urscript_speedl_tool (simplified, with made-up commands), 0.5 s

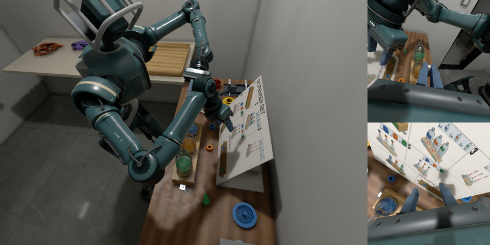R 132 571 472, 42 91 -1, 56 -27 -78, 52. L -1 515 584, -35 41 -85, -93 -1 38, 8. Base. Camera 1624, -4 76 65, 100 5 0

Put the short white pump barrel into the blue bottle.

right: speedl(in_tool([0.000, 0.000, 0.000, 0.00, 0.00, 0.00]), a=5)
right: rq_move(134)
left: speedl(in_tool([-0.090, 0.000, 0.040, 0.00, 0.00, 0.00]), a=5)
left: rq_move(238)
set_base([0.000, 0.000, 0.000])
